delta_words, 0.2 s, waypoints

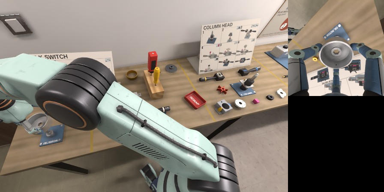R -445 486 215, 0 100 0, -60 0 80, 79, tips 0 -47 146, 42 24 146, -40 24 146. Base. Head -33 54. Camera 1466, 0 81 59, 100 0 0

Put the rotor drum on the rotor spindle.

R left 7 down 17 near 9 tipaway 0 close 15t500538488i455472478m543474478 B500500500 E501500
